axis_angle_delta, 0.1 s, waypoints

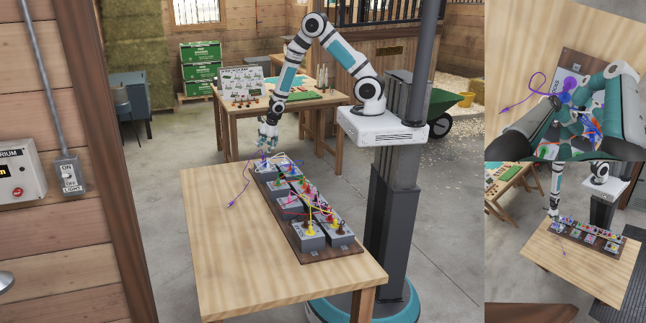R 507 -227 151, 28 -16 -95, -87 38 -32, 49, tips 0 28 100, 26 -8 108, 21 28 147, -20 28 147, -26 -8 108. Base. Camera 620 1524 891, 0 -91 -42, -100 2 -5

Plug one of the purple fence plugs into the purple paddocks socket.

position: 0.0 0.0 0.4; rotation: 0.19 0.38 -0.90 12.9; thumb: 0.0 0.0 0.0; index: 0.0 0.0 0.0; middle: 0.0 -0.1 0.0; ring: 0.1 -0.1 0.0; little: 0.0 0.0 0.1
base: 0.0 0.0 0.0
